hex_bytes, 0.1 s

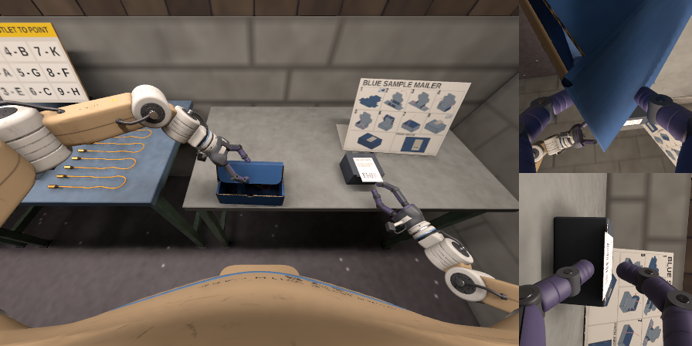R 417 530 309, -34 13 93, 0 -99 13, 19, tips 0 -18 146, 0 17 147. L -44 457 345, 62 79 3, 4 -7 100, 52, tips 0 34 145, 0 -35 146. Base. Head 0 54. Camera 1411, 0 81 58, 100 0 0

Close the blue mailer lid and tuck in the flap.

800800800800800800D878008008008008008008397DD83B79A80384EB97800800800800800800800800800800800
